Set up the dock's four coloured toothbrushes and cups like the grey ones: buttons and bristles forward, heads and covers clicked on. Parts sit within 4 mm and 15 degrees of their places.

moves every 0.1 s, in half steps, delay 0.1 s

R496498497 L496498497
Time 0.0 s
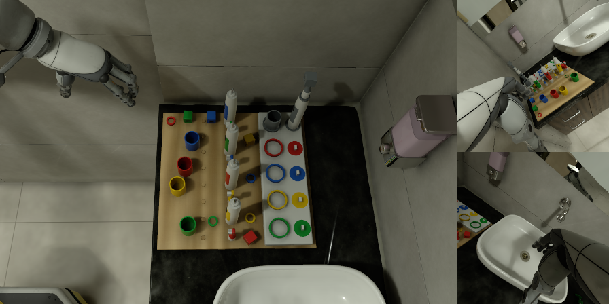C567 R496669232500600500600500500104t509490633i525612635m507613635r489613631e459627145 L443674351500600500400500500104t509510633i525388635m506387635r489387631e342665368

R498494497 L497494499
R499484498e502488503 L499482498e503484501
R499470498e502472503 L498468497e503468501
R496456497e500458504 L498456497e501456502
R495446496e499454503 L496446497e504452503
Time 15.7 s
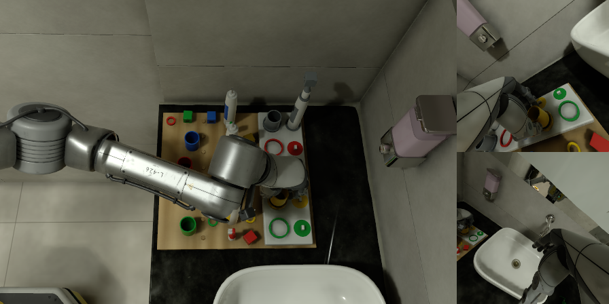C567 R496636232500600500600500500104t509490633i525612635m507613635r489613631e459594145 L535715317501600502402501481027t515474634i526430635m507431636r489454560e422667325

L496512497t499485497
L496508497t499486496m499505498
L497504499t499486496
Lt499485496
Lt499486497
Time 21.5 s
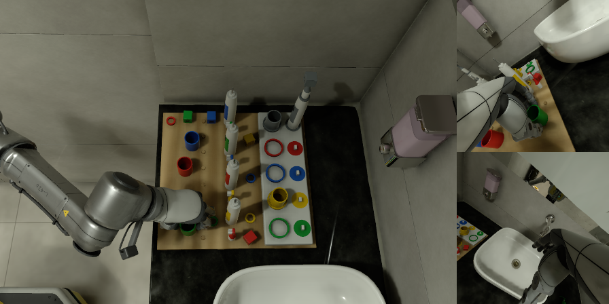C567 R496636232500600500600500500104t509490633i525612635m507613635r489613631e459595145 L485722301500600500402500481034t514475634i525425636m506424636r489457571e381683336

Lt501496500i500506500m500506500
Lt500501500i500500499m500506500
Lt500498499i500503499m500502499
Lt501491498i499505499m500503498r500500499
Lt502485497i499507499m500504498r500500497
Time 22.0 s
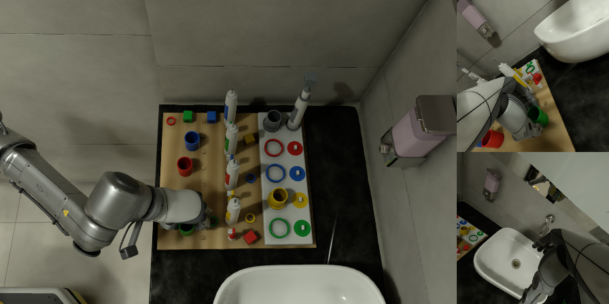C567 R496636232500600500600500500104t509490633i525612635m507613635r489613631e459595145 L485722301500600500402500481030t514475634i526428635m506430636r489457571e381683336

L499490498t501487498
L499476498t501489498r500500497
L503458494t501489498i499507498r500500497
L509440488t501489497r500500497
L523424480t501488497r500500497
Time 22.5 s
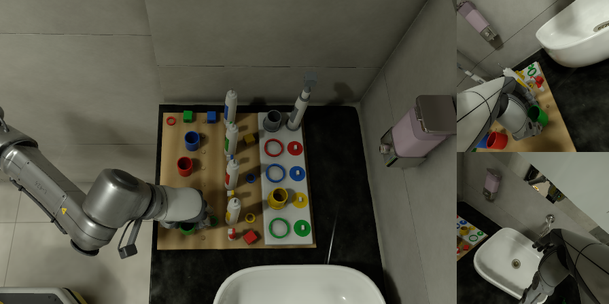C567 R496636232500600500600500500104t509490633i525612635m507613635r489613631e459595145 L486717301500600500402500481028t515473634i526428636m506430636r489457567e383682337

L536412471t501488497m500505498r500499497
L550412467t501488497i499508498r500499497
L561424470t501488497r500499497e591468483
L573444482t501487497r500499498
L580468496t501487497
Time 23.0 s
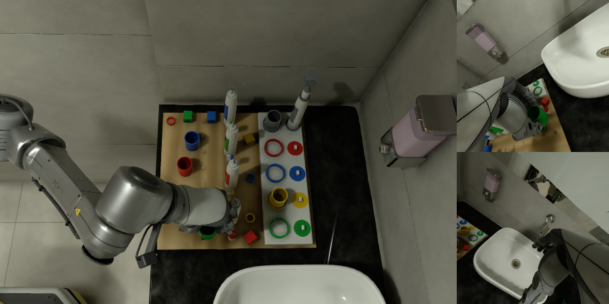C567 R497636231500600500600500500104t509490633i525612635m507613635r489613631e459595145 L499697294500600500402500481027t515473634i526428636m507430635r489456562e400677335

L589492507t501486497r500498499
L597512517t501485497i499509498m500506498
L600528522t501485497
L595540522t501485497
L581552519t501485497
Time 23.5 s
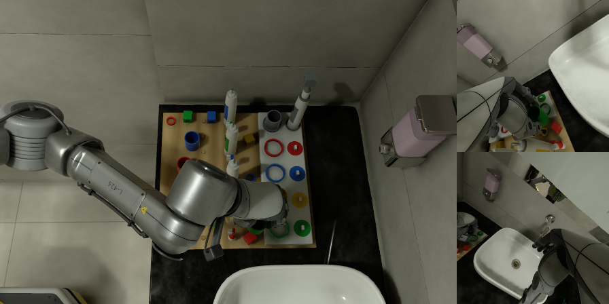C567 R496636232500600500600500500104t509490633i525612635m507613635r489613631e459595145 L523699298499600500402499481027t515473634i526429636m507430635r489454561e417670328

L562564516t501485497
L537564509t501485496
L515554503t501485496
L501536502t501485496
L496518500t501485496
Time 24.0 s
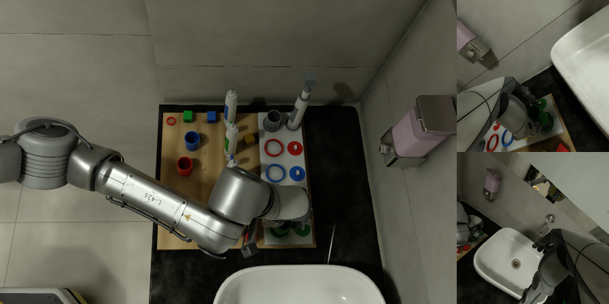C567 R497636232500600500600500500104t509490633i525612635m507613635r489613631e459594145 L535713301499600500402499481027t515472634i526428636m507430635r489454561e425670319

Lt501485496i498510497
Lt501485496
Lt501485497
Lt501485497
Lt501485496m500505498
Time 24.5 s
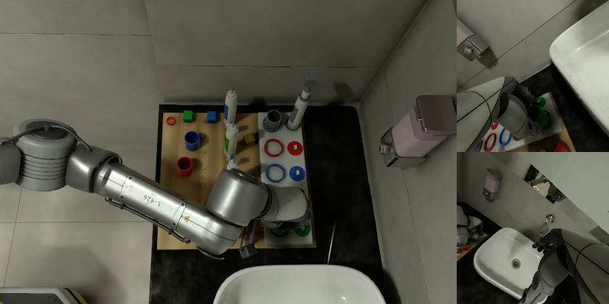C567 R496636232500600500600500500104t509490633i525612635m507613635r489613631e459594145 L535715301500600500402500481027t515473634i526429636m507430635r489454561e424671319

L497498499497500499500t501485496
L498502501495500498500t501485496
L498506501495500498500t501485496
L499510498t501485496
L498512497t501485496
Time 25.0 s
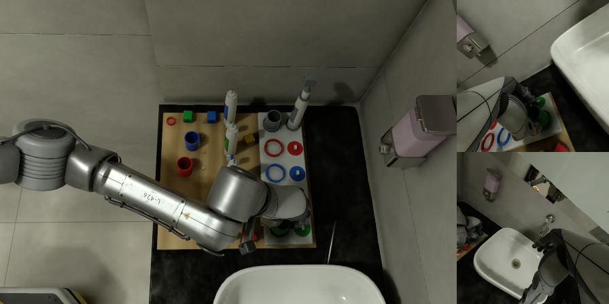C567 R496636232500600500600500500104t509490633i525612635m507613635r489613631e459594145 L535716302501600497402500481027t515473634i526429636m507430635r489454561e423671319

L498510497t501485496
L497506499t501485496
L497502499t501485496
Lt501485497
Lt501485497
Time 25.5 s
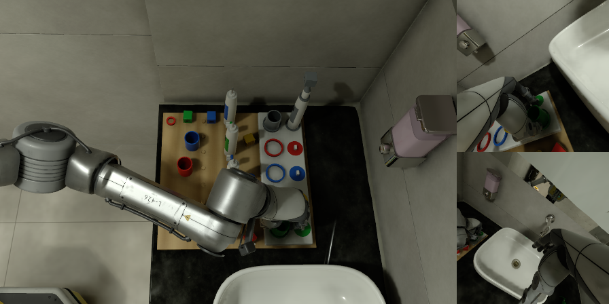C567 R496636232500600500600500500104t509490633i525612635m507613635r489613631e459594145 L535718301501600497402500481027t515473634i526429636m507431635r489454561e423672318

Lt501485497
Lt501492498i500504499m500502499
Lt500500499i500499500m500500501
Lm500499500
Lt500501500
Li500499500m500499499
Lt500501500m500499500
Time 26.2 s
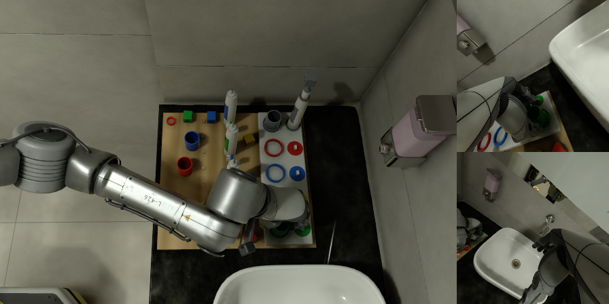C567 R496636232500600500600500500104t509490633i525612635m507613635r489613631e459595145 L535718301501600497402500481030t514475634i526427636m507429636r489454561e423672318

Lt499504500i500495500m500494500
Lt499507500i500492500m500490500r500502505
Lt499505500r500501506
Lt500502500r500501506
Lt500499500r500501506
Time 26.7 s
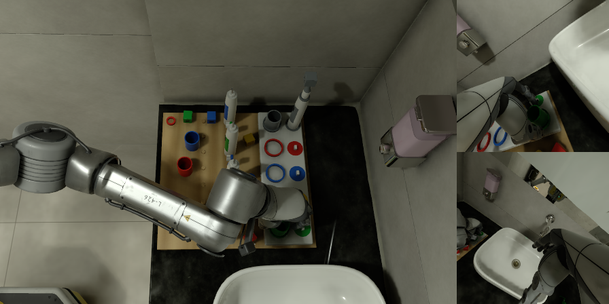C567 R496636232500600500600500500104t509490633i525612635m507613635r489613631e459595145 L535718301501600497402500481045t513481634i526420636m507420635r489455565e423672318

hold
L496486497r500501503
L496468497e508484507
L496446500
L493430504r500500501
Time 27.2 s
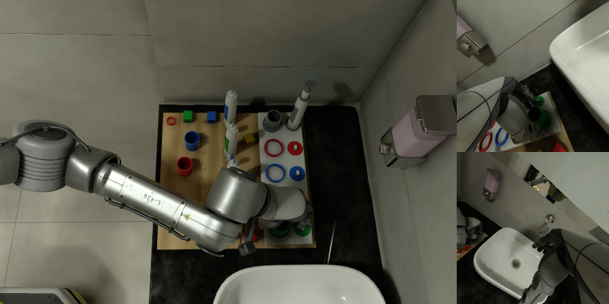C567 R497636232500600500600500500104t509490633i525612635m507613635r489613631e459594145 L535716301501600497402500481045t514480634i526419636m507419635r489456571e423671319

L482420512
L465414527
L449416540
L437422547501500502500
L428432547
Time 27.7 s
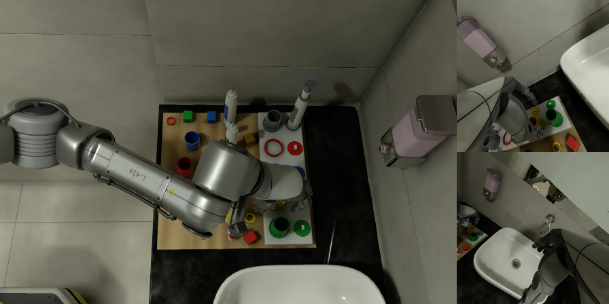C567 R497636231500600500600500500104t509490633i525612635m507613635r489613631e459594145 L529697307502600497402501480045t514480634i526419636m507419635r489456572e420666329

L420442545501500502500
L414452543e442484560
L411464538501500502500
L413484537
L418508537501500502500
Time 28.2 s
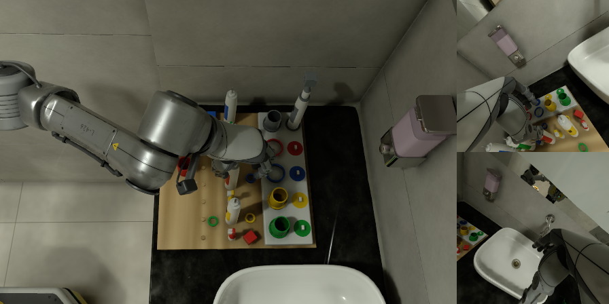C567 R496636232500600500600500500104t509490633i525612635m507613635r489613631e459595145 L509683318502600498402501480045t514480634i526419636m507419635r489456572e405662345

L426536537
L434560537502500503500
L444576536
L452586534
L459588530
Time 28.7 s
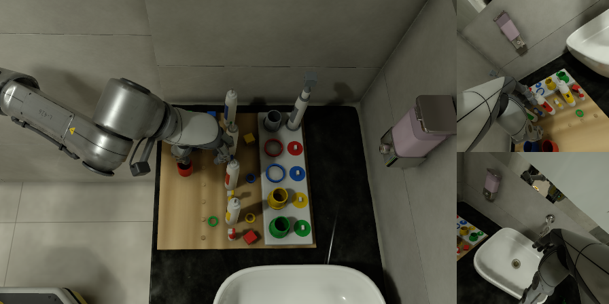C567 R496636232500600500600500500104t509490633i525612635m507613635r489613631e459595145 L491694328500600499402500480045t514480634i526419636m507419635r489456572e385666351

L463582528
L469566522502500499500
L475550516
L484532509
hold
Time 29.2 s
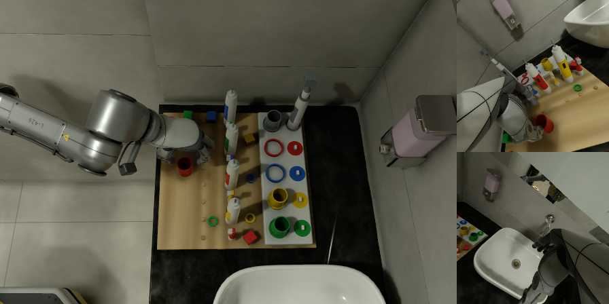C567 R496636232500600500600500500104t509490633i525612635m507613635r489613631e459595145 L483713335500600499402500481045t514480634i526419636m507419635r489456572e371672350

L497500499
hold
hold
L496508497
L496518497
L498526497
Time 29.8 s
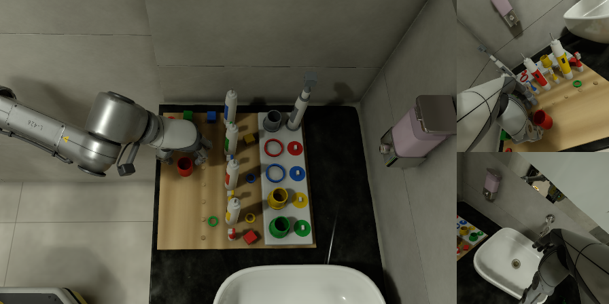C567 R496636232500600500600500500104t509490633i525612635m507613635r489613631e459595145 L482715336501600500402500480045t514480634i526419636m507419635r489456572e370673350

L499526498
L499524498
L499516498
hold
hold
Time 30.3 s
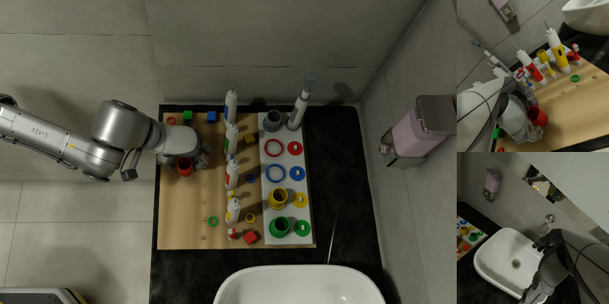C567 R496636232500600500600500500104t509490633i525612635m507613635r489613631e459595145 L482722336500600500402500480045t514480634i526419636m507419635r489456572e370675347

L496498497
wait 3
Lt500497500i500505500m500503500
Lt501496500i500506500m500505500
Lt501496500i500506500
Lt501496500i500506500m500505500
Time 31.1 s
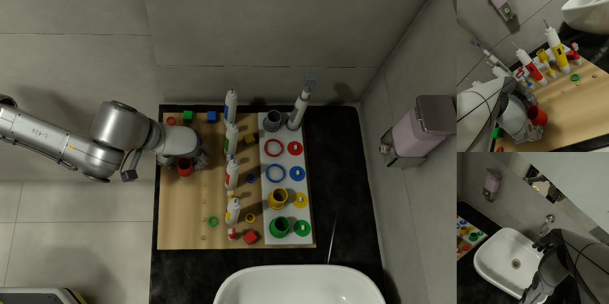C567 R496636232500600500600500500104t509490633i525612635m507613635r489613631e459595145 L482722336500600500402500480040t514478634i526423636m507421635r489456572e370675347

Li500506500m500505500
Lt500497500i500506499m500505500
Lt500501500i500501499m500505500
Lm500505500
Lm500502500
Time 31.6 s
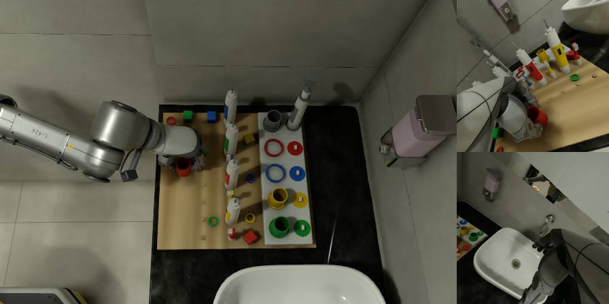C567 R496636232500600500600500500104t509490633i525612635m507613635r489613631e459595145 L482722336501600500402500480031t514476634i526429635m507429635r489456572e370675347

Lt501493499i499503500m500501499r500500499
Lt501489499i499504500m500502499r500500497
Lt501492499m500501499
L499488498t500492499i500504499m500503499r500500497
L499474498t500491498i499505498m500504498r500500497
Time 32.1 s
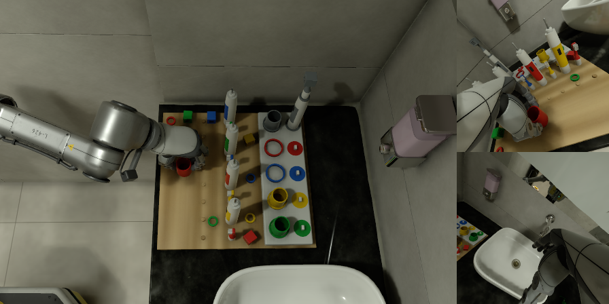C567 R496636232500600500600500500104t509490633i525612635m507613635r489613631e459595145 L482722336501600500402500480029t514474634i526429636m507429635r489456569e370675347

L504454495t500491498i499506498r500500497
L511434491t501489498i499507499m500506499r500500497
L523416487t501489498r500500497
L538402481t501489498r500499497
L550400483t501489498m499505498r500499497
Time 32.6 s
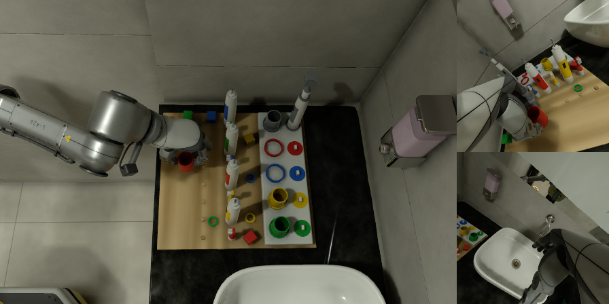C567 R496636232500600500600500500104t509490633i525612635m507613635r489613631e459595145 L485710334501600500402501480028t514474634i526430636m507430636r489456565e374671350

L563404490t501489498i499506498e585454508
L575416506t501489498r500499498e589452503
L585432526t501489498m500504498e590458493
L591452540t501488497r500499499
L594472548t501486497i499507498m500505498r499499499
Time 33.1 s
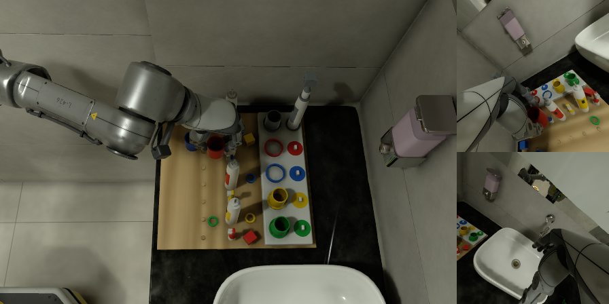C567 R496636231500600500600500500104t509490633i525612635m507613635r489613631e459595145 L503688335500600500402500480028t514474634i526430635m506431635r489455561e394660352

L591498548t501485497i499508498m500506498
L583526543t501485497
L572556531t501485497
L559582520t501485497
L545594511t501486497
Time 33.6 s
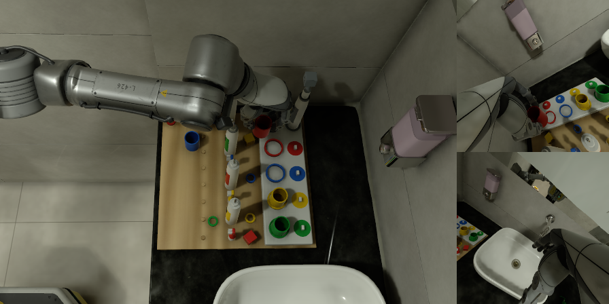C567 R496636232500600500600500500104t509490633i525612635m507613635r489613631e459594145 L525690346499600499402499481028t515474634i526430636m507430635r488454560e413655344

L533596506t501486497
L521584504t500486497
L507566501t500486497
L499542498t500486497
Lt500486497
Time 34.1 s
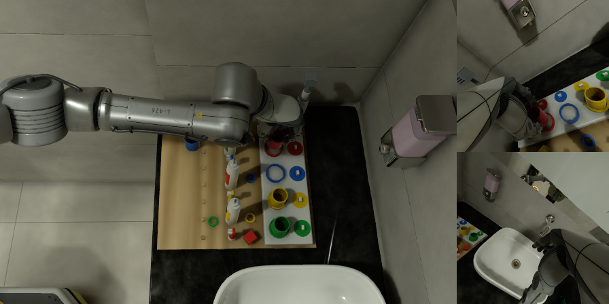C567 R497636232500600500600500500104t509490633i525612635m507613635r489613631e459594145 L534712349500600499402500480028t515474634i526430636m507430635r488454560e421659334

Lt500486497
L496498497t500486497
Lt500486497
Lt500486497
Lt500486497
Lt500486497
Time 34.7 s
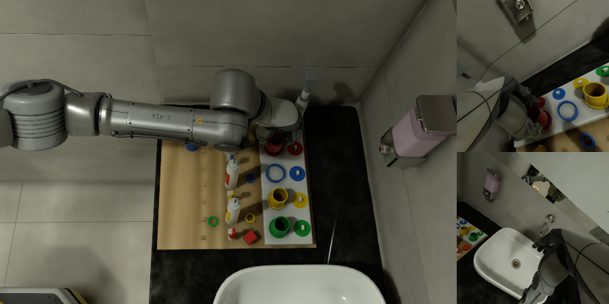C567 R496636232500600500600500500104t509490633i525612635m507613635r489613631e459594145 L534715349500600500402500480028t515474634i526430636m507430635r488454560e421661333

Lt500486497
L496496497t500486497
Lt500486497i498509498
L496496497t500486497
Lt500486497i498509497
Lt500485497
Lt500485497
L499498498497500499500t500485496
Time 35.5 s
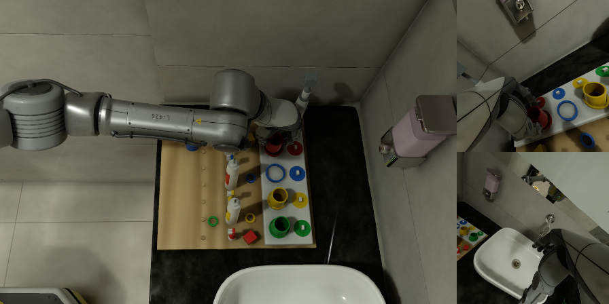C567 R496636232500600500600500500104t509490633i525612635m507613635r489613631e459594145 L534715349500600500402500480028t514474634i526430635m507430635r488454560e421661333

L502502499494500501500t500485496
L502508499t500485496m500505498
L499510498t500485497
L496512497t500485497
L496508497t500485497
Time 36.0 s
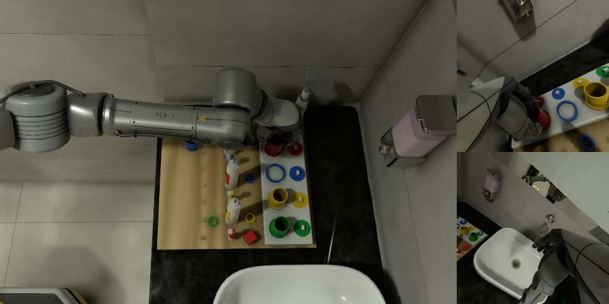C567 R497636232500600500600500500104t509490633i525612635m507613635r489613631e459594145 L535717349500600497402499480028t515474634i525430635m507430635r488454560e422660332

Lt500485496
Lt500485496
Lt500485496
Lt499485497
Lt500489498i499506499m500504499
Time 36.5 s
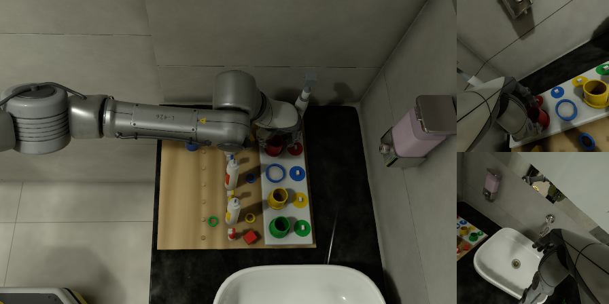C567 R496636232500600500600500500104t509490633i525612635m507613635r489613631e459594145 L535718349500600497402499480028t515474634i525430635m507430635r488454560e423661331

Lt500496500i500502500m500501500
Lt500500499i500499500m500499500
Lt500501500
Li500499500m500499500
Lt500501500i500499500m500499500
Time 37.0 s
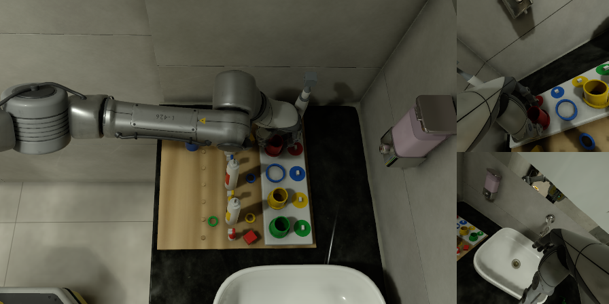C567 R496636232500600500600500500104t509490633i525612635m507613635r489613631e459594145 L535718349500600497402499480031t514476634i526428636m507429635r488454560e423661331

Lt500502500i500497500m500497500
Lt499506500i500492500m500492500r500501503
Li500491500m500491500r500501506
Lt500503500m500493500r500501507
Lt500499500r501501506
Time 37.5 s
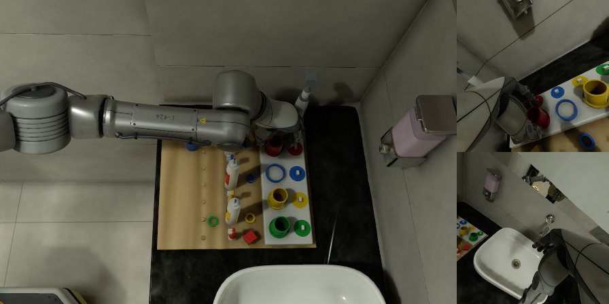C567 R496636232500600500600500500104t509490633i525612635m507613635r489613631e459594145 L535718349500600497402499480045t513481634i526420636m507421636r488455564e423661331

Lr501501505
L496494497r501501504
L496476497
L496456497
L490432494
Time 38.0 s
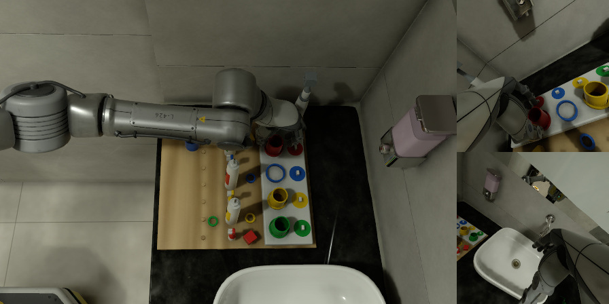C567 R497636232500600500600500500104t509490633i525612635m507613635r489613631e459594145 L535715349500600497402499480045t514480634i526418636m507419636r490456571e422660332

L481420490
L463410487
L445406480e458484549
L432408476500500500500
L425416476
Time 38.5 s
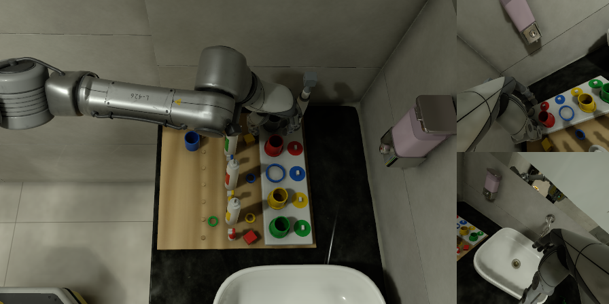C567 R496636232500600500600500500104t509490633i525612635m507613635r489613631e459595145 L526695346501600498402500480045t514480634i526418636m507419636r490456571e415657341

L418430480
L410448486501502502500
L407476497
L406504509501500502500
L410534519
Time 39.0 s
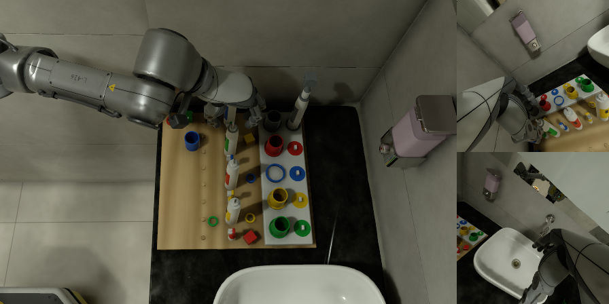C567 R496636231500600500600500500104t509490633i525612635m507613635r489613631e459595145 L505682343501600499402501481045t514480634i526418636m507419636r490456571e397656353

L417558524501500502500
L435580523
L452592520501500502500
L468594516
L477588515
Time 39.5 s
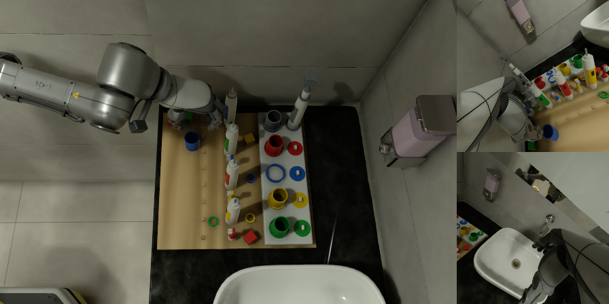C567 R496636232500600500600500500104t509490633i525612635m507613635r489613631e459595145 L488701349501600500402500481045t514480634i526418636m507419636r490456571e377662356

L484570512
L489548509
L492524502
hold
hold
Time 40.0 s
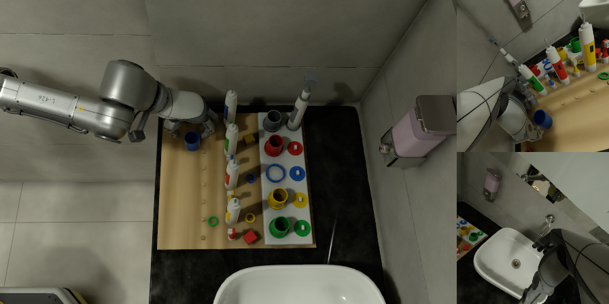C567 R496636232500600500600500500104t509490633i525612635m507613635r489613631e459595145 L485715352500600500402500481045t514480634i526418636m507419636r490456571e372668353

hold
hold
L499498498
hold
L499498498
L499496498
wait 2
L499508498
L499518498
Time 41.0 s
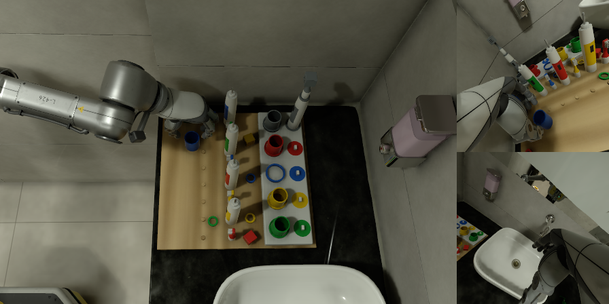C567 R496636232500600500600500500104t509490633i525612635m507613635r489613631e459595145 L486715352500600500402500481045t514480634i526418636m507419636r490456571e372668353

L499526498
L499526498
L496522497
L496516497
hold
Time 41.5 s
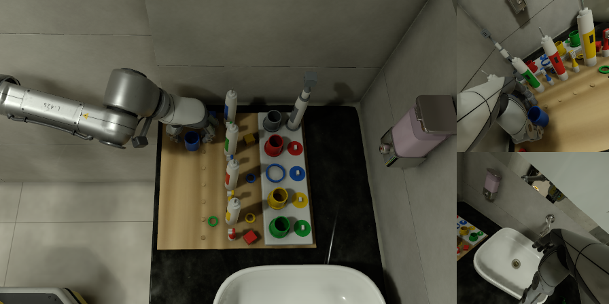C567 R496636232500600500600500500104t509490633i525612635m507613635r489613631e459595145 L486721352500600500402500480045t514480634i526418636m507419636r490456571e372671351

hold
hold
Lt501496500i500504500m500504500
Lt501495500i500506500m500505500
Lt501495500i500506500m500505500
Lt501496500i500506500m500505500
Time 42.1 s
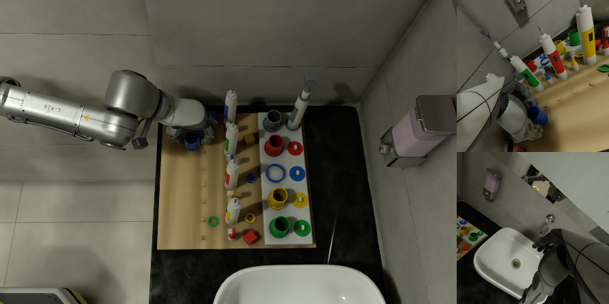C567 R496636232500600500600500500104t509490633i525612635m507613635r489613631e459595145 L486722352500600500402500481037t514476634i526423636m507423636r490456571e372671350

Lt501496500i500506500m500505500
Lt501496500i500506500m500505500
Lt500501500i500501500m500505500
Lt500499500i500503500m500501500
Lt501493499i499505499m500502499r500500499
Lt501487497i499507498m500503498r500500497
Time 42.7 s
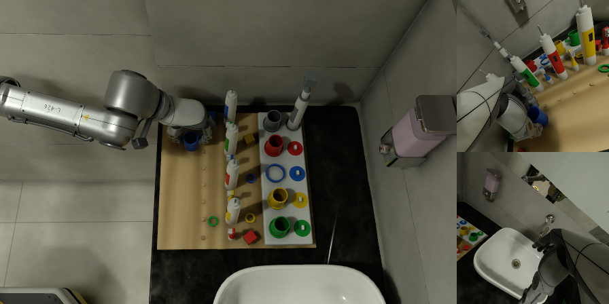C567 R496636232500600500600500500104t509490633i525612635m507613635r489613631e459595145 L486722352500600500402500481031t514475635i526428636m507429636r490456571e372671350

L499490498t501489498i499505499
L499476498t501489498r500500497
L500456496t501489498i499507498m500504499r500500497
L501438490t501490498r500500497
L506420483t501490498r500500497
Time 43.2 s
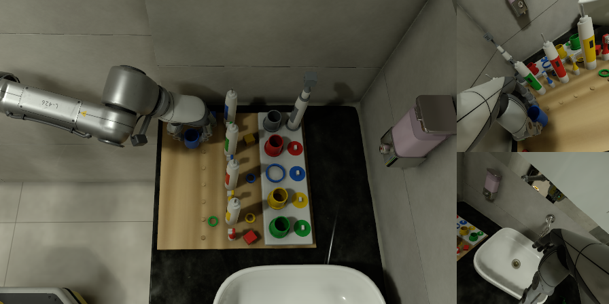C567 R496636232500600500600500500104t509490633i525612635m507613635r489613631e459595145 L486716351500600500402500480028t515473634i526428636m507429635r490456567e372670352

L510406474t501490497r500500497
L520400466t501489497r500499497
L533402461t501487497m500505498r500499497
L549416461t501486497i499508498
L567436460t501485497m500506498r499499498
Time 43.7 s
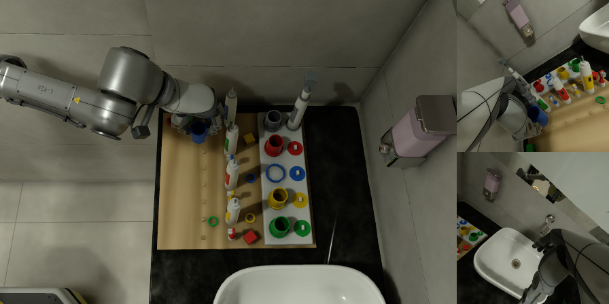C567 R496636232500600500600500500104t509490633i525612635m507613635r489613631e459595145 L492693344501600500402501480028t515473634i526429636m507429635r490455562e379662355

L582464463t501485497
L593490466t501485497i498509498r499498499
L596516471t501485497
L594538475t501486497
L587556479t501486496
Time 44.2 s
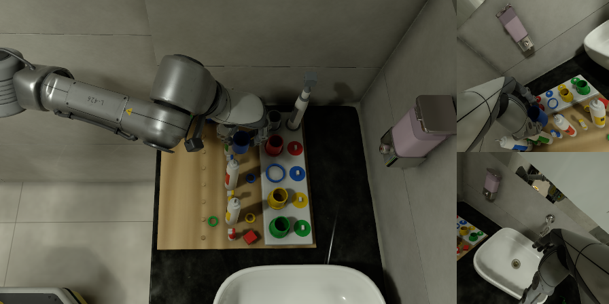C567 R497636232500600500600500500104t509490633i525612635m507613635r489613631e459595145 L515690336499600500402499481028t515473634i526429636m507429635r489453560e403660348

L580568483t501485496
L568574487t501485496
L552576491t501486496
L533568493t501486496
L514556497t501486497
